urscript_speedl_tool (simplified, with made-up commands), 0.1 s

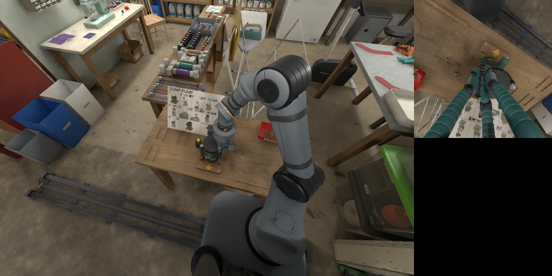R 73 699 384, 0 100 0, -52 0 -85, 14. Base. Head 15 57. Camera 915, 0 84 54, 100 0 0

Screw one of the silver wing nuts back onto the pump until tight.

speedl(in_tool([-0.008, 0.000, 0.000, 0.02, -0.01, 2.25]), a=5)
rq_move(254)
set_base([0.000, 0.000, 0.00])
set_head([0.00, 0.00])
